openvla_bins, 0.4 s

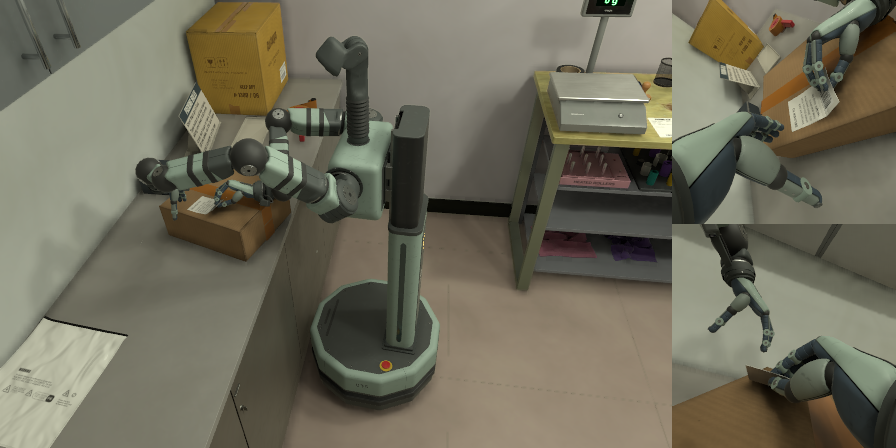R -360 -65 1568, -77 63 10, -64 -76 -10, 0, tips 13 33 103, 18 42 104, 3 45 105, -10 47 102. L -462 -48 1504, 5 82 57, 2 57 -82, 81, tips 13 11 103, 18 -89 104, 3 -90 105, -11 -90 103. Base. Camera 1895, -4 -76 -64

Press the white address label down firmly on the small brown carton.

128 128 128 128 128 128 0 128 128 128 128 128 128 128 128 128 128 128 128 154 130 168 128 128 128 255 128 128 128 128 128 128 128 128 128 128 128 128 128 128 128
